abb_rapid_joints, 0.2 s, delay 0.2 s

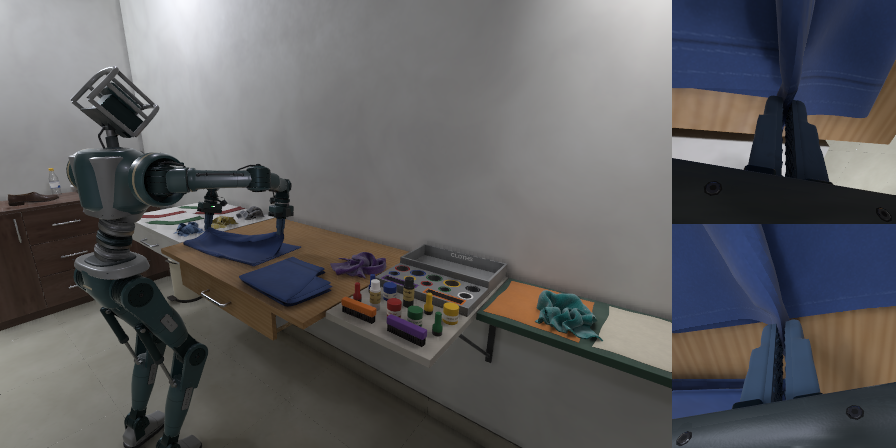R joints 88 48 -104 75 -82 82 -57, 507 -327 920, -15 2 -99, 98 -12 -16, 5. L joints 86 22 -107 78 -78 82 -43, 465 110 892, -26 4 -97, -96 11 26, 5. Torso joints 439. Base. Camera -642 -1325 1403, 82 50 -29, 52 -85 -1
T_ROB_R: MoveAbsJ [88.2,47.9,-104.1,75.3,-81.9,82.2,-57.1], vmax, fine, tool0;
T_ROB_R: g_MoveTo 4.7;
T_ROB_L: MoveAbsJ [86.2,21.9,-107.0,77.5,-78.2,81.8,-43.0], vmax, fine, tool0;
T_ROB_L: g_MoveTo 4.9;
Set_torso [439.3];
Set_base [0.0,0.0,0.0];

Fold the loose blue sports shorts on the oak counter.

T_ROB_R: MoveAbsJ [85.3,42.3,-103.6,64.4,-80.9,82.1,-62.3], vmax, fine, tool0;
T_ROB_R: g_MoveTo 0.0;
T_ROB_L: MoveAbsJ [83.8,17.4,-106.6,66.8,-76.0,85.0,-49.6], vmax, fine, tool0;
T_ROB_L: g_MoveTo 4.2;
Set_base [0.1,-0.1,0.0];
